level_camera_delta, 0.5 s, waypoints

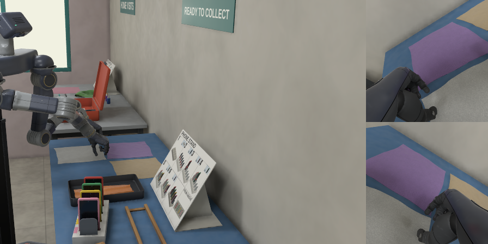R -412 790 2056, -6 99 16, 95 0 32, 19, tips 14 23 124, 15 71 125, 6 43 74, -10 40 66, -21 39 60. L -480 790 2242, 5 98 -17, -95 0 -31, 18, tips 15 -24 124, 15 -70 125, 6 -43 74, -10 -40 66, -21 -39 59. Base. Camera 820, 1 28 96, 100 -4 0

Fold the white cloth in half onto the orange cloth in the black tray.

R499505499500500500499t500500500i500500500m500500499r500500500l500500499 L498505499500500500501t501500501i500499500l500500500 B500500500
